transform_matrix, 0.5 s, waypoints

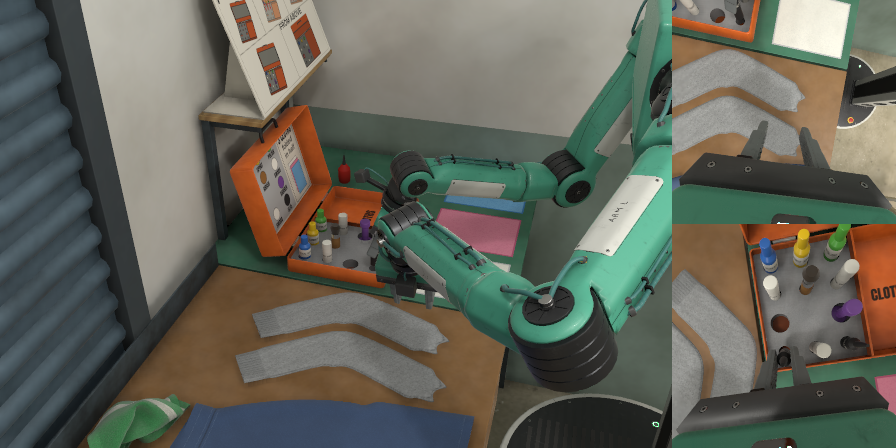R 602 34 84, 36 -1 -93, 0 -100 1, 19. L 464 266 160, 0 -34 -94, -100 0 0, 47. Base. Camera 251 1264 999, 28 -78 -55, -95 -32 -3
right matrix: 0.933 0.004 0.359 0.602 0.007 -1.000 -0.005 0.034 0.359 0.007 -0.933 0.084; gripper: 0.019
left matrix: 0.005 -1.000 -0.001 0.464 -0.939 -0.005 -0.344 0.266 0.344 0.003 -0.939 0.160; gripper: 0.047
base: 0.000 0.000 0.000

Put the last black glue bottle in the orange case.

right matrix: 0.933 0.004 0.359 0.603 0.007 -1.000 -0.006 0.035 0.359 0.008 -0.933 0.078; gripper: 0.015
left matrix: 0.005 -1.000 -0.001 0.464 -0.939 -0.005 -0.343 0.266 0.343 0.003 -0.939 0.160
